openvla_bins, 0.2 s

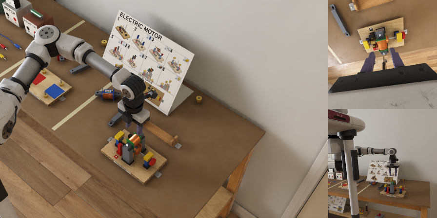R -110 69 1591, -4 63 78, 78 51 -37, 43. Base. Camera 2277, 5 -63 -77

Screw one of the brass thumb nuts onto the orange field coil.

128 128 128 128 128 128 101 137 121 128
